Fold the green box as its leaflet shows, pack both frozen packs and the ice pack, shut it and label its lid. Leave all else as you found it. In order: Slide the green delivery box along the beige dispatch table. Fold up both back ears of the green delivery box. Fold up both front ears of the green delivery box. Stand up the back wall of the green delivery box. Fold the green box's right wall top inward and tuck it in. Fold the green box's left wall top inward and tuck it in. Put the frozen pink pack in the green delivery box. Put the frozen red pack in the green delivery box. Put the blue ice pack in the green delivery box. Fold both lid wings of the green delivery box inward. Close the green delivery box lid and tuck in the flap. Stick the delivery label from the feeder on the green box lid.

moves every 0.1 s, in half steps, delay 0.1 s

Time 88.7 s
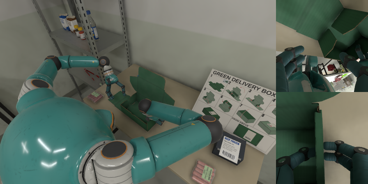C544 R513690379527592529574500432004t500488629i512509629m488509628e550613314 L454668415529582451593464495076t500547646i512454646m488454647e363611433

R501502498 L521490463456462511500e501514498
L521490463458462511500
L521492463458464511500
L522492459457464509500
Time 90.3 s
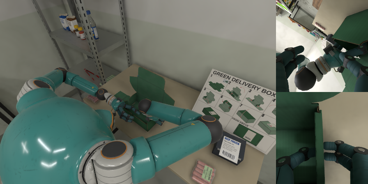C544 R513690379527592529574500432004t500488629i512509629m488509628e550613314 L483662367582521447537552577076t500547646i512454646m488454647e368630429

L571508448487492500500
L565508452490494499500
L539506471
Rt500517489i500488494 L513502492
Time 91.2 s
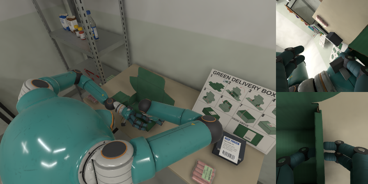C544 R513690379527592529574500433004t500488629i512509629m488509628e550613314 L498663355585517450532559574076t500547646i512454646m488454647e390635428

Rt500509495i500495498m500488491 L503506503
Rt500507496i500497499m500490492
Rt500506497i500498500m500491493
Rt500505498i500499501m500492495
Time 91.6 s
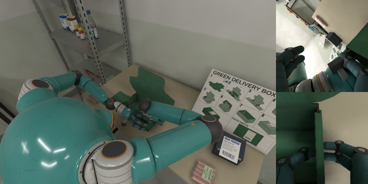C544 R513691379527592529574499433005t500488629i512509630m488509628e550613314 L498664356585517450532559574076t500547646i512454646m488454647e390636427

Rt500504499i500500501m500494496
Rm500494497 L501506503
Rt500503499 L503512503
Rm500493496 L505514504
L503516503
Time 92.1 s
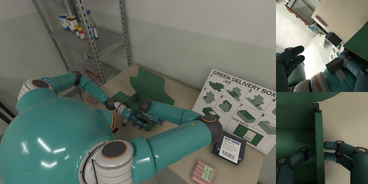C544 R513690379527592529574500433005t500488630i512510631m488509629e550613314 L499665357585517450532559574075t500546646i512454646m488454647e389637427

L502522501t500503500
L502524501t500506500
Rm500494497 L500528500t500509500
Ri500499500 L499532497t500512500
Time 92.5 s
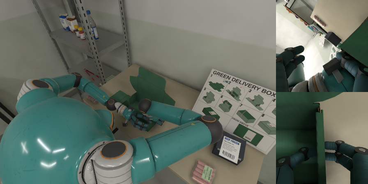C544 R513691379527592529574499433006t500488630i512510631m488509629e550613314 L500666357586516451533557576068t500539645i512454646m488454647e389639426

L497534497t500515500
L497536497t500518500
Lt500521500
Lt500523499
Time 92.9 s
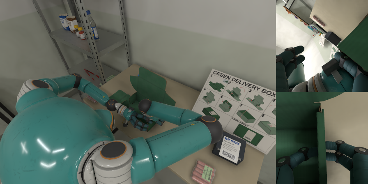C544 R513691379527592529574499432006t500488630i512511631m488510629e550613314 L500667357586516451534554577065t500536645i512454646m488454647e388640425

Lt500526499
Lt500528498
Rt500502500m500496498 Lt500530498
Rt500501500i500499500m500498499 L497526501t500531497
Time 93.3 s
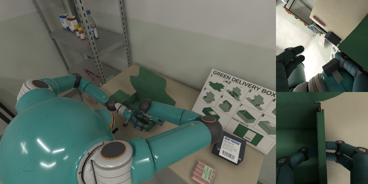C544 R513691379527592529574500432006t500488630i512511631m488510629e550613314 L500667357586516451534554577066t500537645i512454646m488454647e389640425

Rt500499500i500501500m500501500 L497516501t500532497
Rt500498500i500502500m500502500 L499508502t500532496
Rt500497500i500504500m500503500 L503504503t500529495
Rt500496500i500505500m500504500 L504506508t500526495
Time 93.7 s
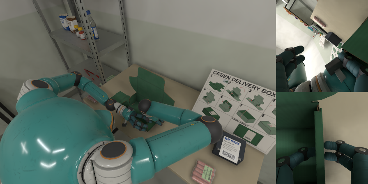C544 R513691378527592529574500433008t500486630i512512631m488511629e550614314 L499666356585517451533555576076t500547646i512454646m488454647e390637427

Rt500492500i500508500m500507501
R501500503t500492500m500507501 Lt500517496
Rt500497499 Lt500514497
Ri500501499 Lt500510498
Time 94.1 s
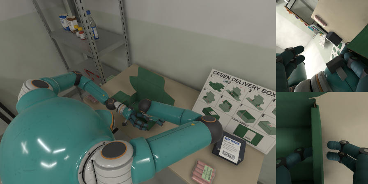C544 R513690379527592529574500432023t500478630i512519631m488517630e550613314 L499664357585516450533556576086t500558644i512454646m488454647e390637427

Lt500508498
Rt500501500 Lt500506499
R501504503 Lt500505499
Lt500504500
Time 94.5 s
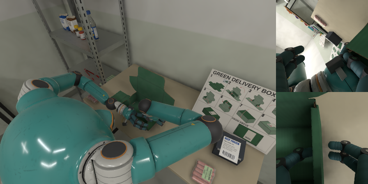C544 R513690379527592529574500432024t500479629i512520630m488520630e550613314 L499665357585516450533556576084t500555645i512454646m488454647e389637427

R502502501 Lt500503500
Lt500503500
Lt500502500
R500498500497502497500t500492500i500508500m500508500 Lt500502500
R499494502491506490500 Lt500501500
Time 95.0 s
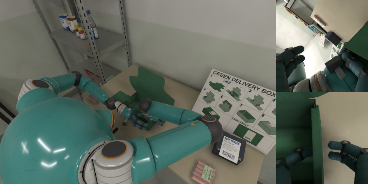C544 R513691379527592529574500432024t500479630i512520630m488520630e550613314 L499665358585517451533556576081t500552645i512454646m488454647e389637427

R499490504487508487500 Lt500501500
R499486504486508485500 Lt500500499
R499488502487508487500 Lt500500499
R498494499e490490522 Lt500500499
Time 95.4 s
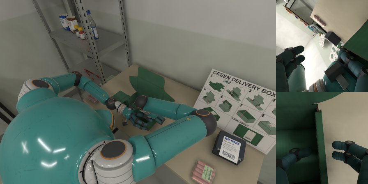C544 R513688379536591520570488429039t500471630i512527630m488527630e547612321 L499665358585517451533556576079t500550645i512454646m488454647e389637427

Lt500501500
hold
R502500501 Lt500502501
hold
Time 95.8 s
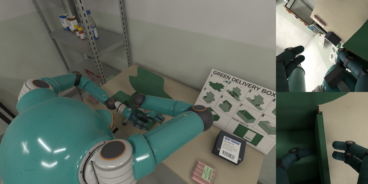C544 R513687379539591517568484428040t500471630i512528630m488528630e545611324 L499665358585517451533557576076t500547645i512454646m488454647e389637427

R500496500502498501500
R501466498506496506500 L499510496t500502500
R504438493511494517500 L501508496
R522436472512504527500 L503508497t500502500
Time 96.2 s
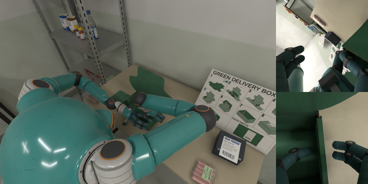C544 R513682379536591520570489429040t500471630i512528630m488528630e547609322 L499665358585517451533557576076t500547646i512454646m488454647e389637427

R540452450509518535500
R543476449505532540500 L501508496
R532494460500538542500
R518506477500540544500
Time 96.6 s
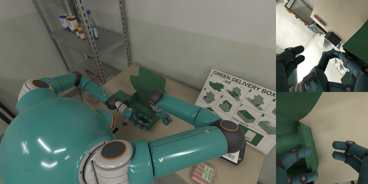C544 R520674370514596522557510419040t500471630i512528630m488528630e556602301 L500666358585517451532557575075t500547646i512454646m488454647e389637427

R510510489500540544500
R507512492500540544500
R505512491500540544500
R505512491500540544500e502508458
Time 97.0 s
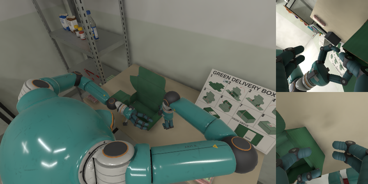C544 R521676367488597521524524406040t500471630i512528630m488528630e558603289 L500666358585517451532557575075t500546646i512454646m488454647e389637427

R504512493500540544500 Lt500503500
R501514496500540544500
R499516497500540544500
R497518503500540544500 Lt500504499
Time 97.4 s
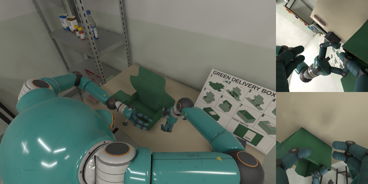C544 R521678366464589528486525404040t500471630i512528630m488528630e558606280 L500666358585517451532557575075t500546646i512454646m488454647e389637427

R493518508500540542500
R490520511500538542500
R487520513500538544500 Lt500504500
R487520513500540544500
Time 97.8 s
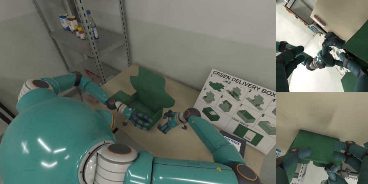C544 R519682368448575541452514413040t500471630i512528630m488528630e557613274 L500666358585517451532557575075t500547645i512454646m488454647e389637427

R488520511499538540500
R494512506500524525500
hold
hold
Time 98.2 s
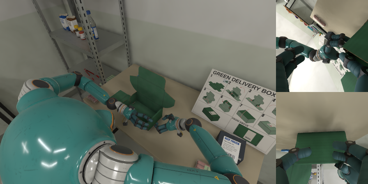C544 R517684370442562553432500426040t500471630i512528630m488528630e555621270 L500666358585517451532557575076t500547645i512454646m488454647e390637427

hold
Lt500504501
R500502500
R498502499
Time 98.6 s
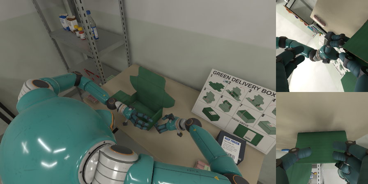C544 R517684370442562553432500426040t500471630i512528630m488528630e555621270 L500666358585517451532557575076t500547646i512454646m488454647e389637427

hold
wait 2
Rt500497502i500504503m500504503
Rt500480509i500520510m500520510 Lt500505499
Rt500454508i500548510m500548510
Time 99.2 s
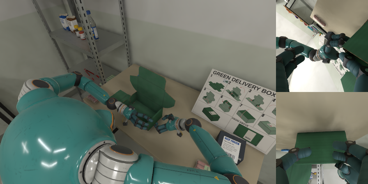C544 R516684370442562553433500426042t500470630i512528631m488528631e555621270 L500666358585517451532557575076t500547646i512454646m488454647e389637427

R500500500t500441498i500563497m500563497
Rt500449487i500553487m500553487
hold
Rt500487492
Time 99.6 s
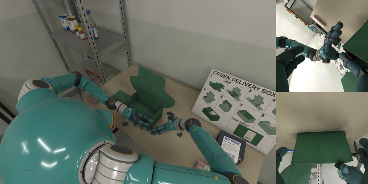C544 R516684370442562553433500426126t500411634i512591636m488591636e555621270 L500665358585517451532557575076t500547645i512454646m488454647e389637427

hold
hold
R482506517514498515500t500505504i500494504m500494504
R461512535526498530500 L501506498
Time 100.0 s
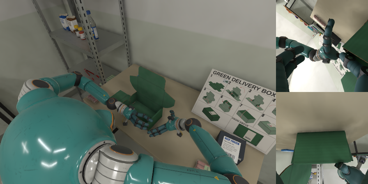C544 R516684370442562553433500426126t500398626i512602629m488602629e555621270 L500665358585517451532557575076t500547645i512454646m488454647e390637427

R455514540529498533500t500505504 L501506498t500504500
R462510538525500525500
R478506522516502516500
R491502508t500502501i500498501m500498501
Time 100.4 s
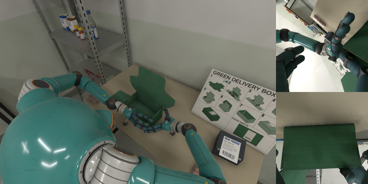C544 R507686378431537562434500425126t500404630i512596633m488596633e548639272 L500665358585517451532557575076t500547645i512454646m488454647e390637427

R500500500t500499500i500501500m500501500
Rt500502501i500499501m500499501 L501506498
Rt500504503i500496502m500496502 Lt500503500
Rt500506504i500495503m500495503
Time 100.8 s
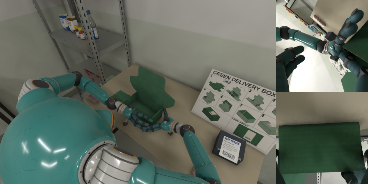C544 R506686379430534563433500426126t500405631i512596633m488596633e547641272 L500665358585517451532558575076t500548645i512454646m488454647e390637427

Rt500503503
Rt500502502i500496502m500497502
Rt500502502
Rt500498499i500493505m500493505
Ri500496503
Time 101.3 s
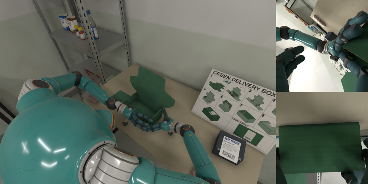C544 R506686379430534563433500426126t500409635i512589637m488590636e547641272 L500665358585517451532558575076t500547645i512454646m488454647e390637427

Ri500496503m500493504
Ri500495503m500499500
Ri500495503 Lt500502500
Ri500496503
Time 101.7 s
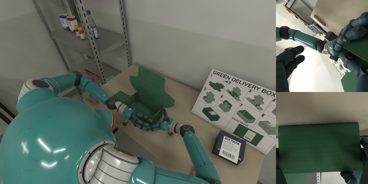C544 R506686379430534563433500426126t500407633i512584640m488586639e547641272 L500665358585517451532558575076t500548645i512454646m488454647e390637427

Ri500496503
Rt500502502i500499500
Rt500510506i500493503m500493504
Rt500519509i500486505m500486506
Rt500523510i500480507m500481508
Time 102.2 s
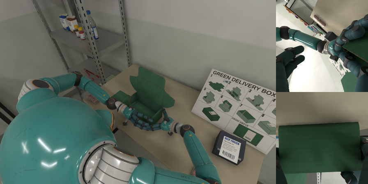C544 R506686379430534563433500426126t500408635i512581643m488587639e547641272 L500665358585517451532558575076t500547645i512454646m488454647e390637427

Ri500481506
Rt500517508i500479507m500485506
Rt500522509i500475507m500482507 Lt500502500
Ri500476507m500483507
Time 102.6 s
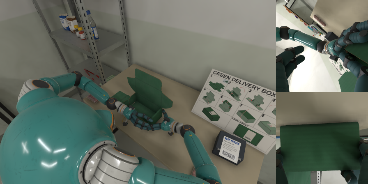C544 R507686379430534563433500426126t500418640i512575645m488577643e547641271 L500665358585517451532558575076t500547645i512454646m488454647e390637427

Rm500485506
hold
hold
Rt500521508i500475507
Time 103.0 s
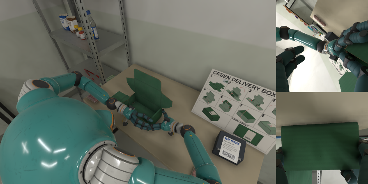C544 R507686379430534563433500426126t500418640i512574645m488577644e547641271 L500665358585517451532558575076t500547645i512454646m488454647e390637427

hold
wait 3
L499510497t500501500
L498516499
L498520499
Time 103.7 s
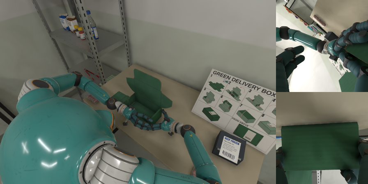C544 R507686379430534563433500426126t500417640i512574646m488577644e547641271 L500666358585517451532557575075t500546645i512454646m488454647e389637427

Rt500521508i500474507 L499524497
L499526496t500505500
L501530496t500508500
L501534496t500510500
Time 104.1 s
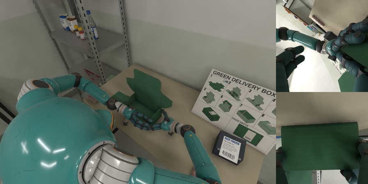C544 R507686379430534563433500426126t500417640i512574646m488576644e547641271 L500667359586517451533555577069t500541645i512454646m488454647e388639426

L501536496t500513500
Lt500516500
Lt500519500
Rt500521508i500473507m500486505 Lt500521500
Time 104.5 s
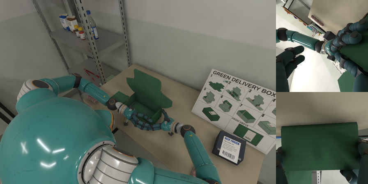C544 R507686379430534563433500426126t500417640i512573646m488576644e547641271 L500668359586517452533554577066t500537645i512454646m488454647e388640425

Lt500523500
L500530494t500525499
L498516493t500527499
L494500492t500528498
L490486492t500526497
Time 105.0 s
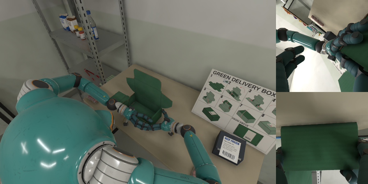C544 R507686378430534563433500425126t500416640i512573646m488576644e547641272 L500667359586517452533554577070t500541646i512454646m488454647e389639426

L486478497
L487484500
Rt500521508m500488504 Lt500503499
Lt500497500
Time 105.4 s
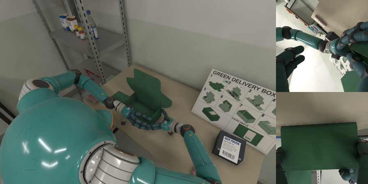C544 R506686379430534563433500426126t500416640i512572647m488575645e547641272 L498663358585517450532558575093t500564643i512454646m488454647e389635428

Lt500493501
L492500504t500488502i500505497m500504497
Ri500473506m500490504 L461496523506504502500t500481498i500513487m500512487
L428492543515508501500t500484496i500514485m500513485
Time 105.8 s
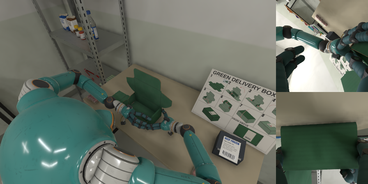C544 R506686379430534563433500426126t500416639i512572647m488574645e547641272 L497663358585517450532559574086t500558644i512455646m488455646e387635428

L419492563526518498500t500488495i500504493m500507491
L425498572534526494500t500492493i500502495m500503495
L438502578537534491500t500494494
L448504579539536490500t500496495
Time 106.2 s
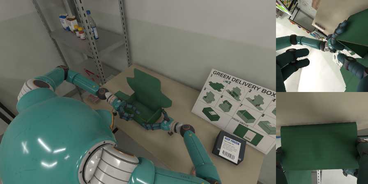C544 R506686379430534563433500426126t500416639i512572647m488575645e547641272 L481661370579525444542544579055t500540639i512467633m488468633e368627430

L453502577540538488500t500498496i500501499
L453502575539538490500t500498496
L453504575539538490500t500497496
L457504572539538490500t500498501i500503499m500503499
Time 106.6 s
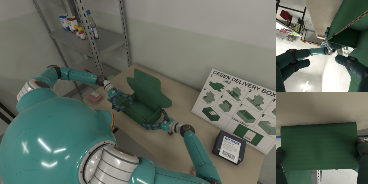C544 R506686379430534563433500426126t500416639i512572647m488575645e547641272 L470662387565538434566516574049t500535632i512469631m488469631e359624428

L461506565539538490500t500500501i500501500m500500499
Rt500521509i500472507m500491504 L466506558539536490500t500499500i500501500m500501500
L471508549541536491500t500499498i500499501m500499501
L475510542541536491500t500499498m500499500
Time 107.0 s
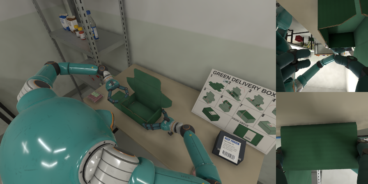C544 R506686379430534563433500426126t500416639i512572647m488575645e547641272 L461664401550553432584490553046t500533632i512470630m488470630e359618430

L477512537541536491500i500499500m500499500
L479512537541536491500
L478512535541536491500
L478512535541534491500
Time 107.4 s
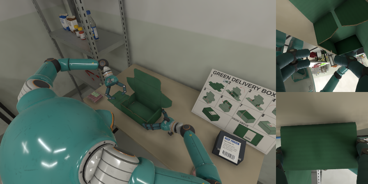C544 R506686379430534563433500426126t500415639i512571647m488575645e547641272 L455666410537571440593471523046t500532630i512469631m488469631e361614432

L478510535541534491500
L478510535541536491500
Ri500472506m500492503 L478512535541536491500
L478512535541534491500
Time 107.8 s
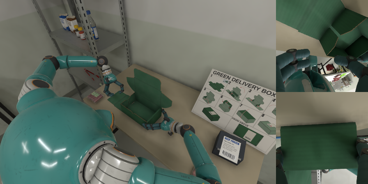C544 R506686379430534563433500426126t500415639i512571647m488575645e547641272 L450669418529585455592462488046t500532630i512469631m488469631e360610432

L478514535541534491500
L477516537541536491500
L472524545541538493500
L467536559535536495500
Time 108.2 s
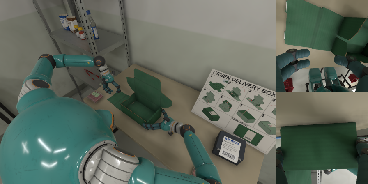C544 R506686379430534563433500426126t500415639i512571647m488575645e547641272 L445672426526594476581465453046t500532630i512469631m488469631e356607431

L470556570516524503500
L473572573496510511500
L483574549492504510500
L493564521
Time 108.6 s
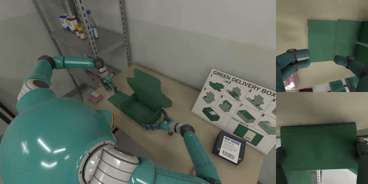C544 R506686379430534563433500426126t500415639i512571647m488575645e547641272 L439683441521596484571474434046t500532630i512469630m488469631e356610431

Ri500471506m500493502 L498538506
L499512502500498500500
hold
hold
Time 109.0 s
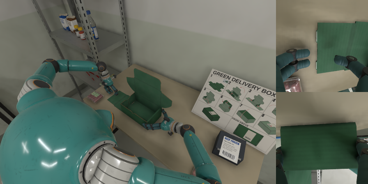C544 R506686379430534563433500426126t500415639i512571647m488574645e547641272 L438692444519597483571474435046t500532630i512469630m488469631e358615431

L506514496
L509526492
L511524491
L511512491
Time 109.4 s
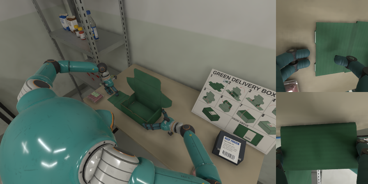C544 R506686379430534563433500426126t500415639i512571647m488574645e547641272 L439695443519597482571474435046t500532630i512469630m488469631e359617431

L515510486
L518508483
L519508481i500499502m500499502
L517508482
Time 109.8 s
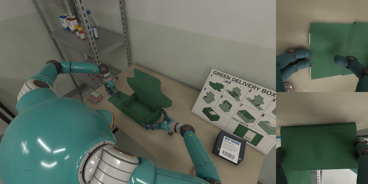C544 R506686379430534563433500426126t500415639i512571647m488574645e547641272 L441695441519597483572475435045t500532630i512470629m488469629e361618431

L517508480
Ri500470506m500495502 L520506477i500502502m500502502
L520498477495502496500
L518488479494502492500i500506502m500506502
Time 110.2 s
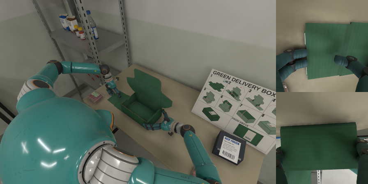C544 R507686379430534563433500426126t500414639i512571647m488574645e547641271 L443695440518597485572476435051t500532630i512464630m488464630e363618431

L520468477492500487500i500508500m500508500
L525448475491500484500i500511499m500511499
L532434467489502477500i500514497m500514497
L538434458487504470500i500516496m500517496
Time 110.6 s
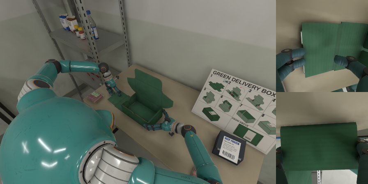C544 R508686378430535563433500426126t500415639i512572647m488575644e547641271 L445689437523596482571470436056t500532630i512459634m488459633e360616431

Rt500528510i500481505m500483506 L542438451482504464500i500519495m500519496
L544448445479504461500i500518496m500518497
L541458448479504463500i500511498m500511500
Rt500526510i500479506 L538452456482504464500i500501500m500503501e482504492
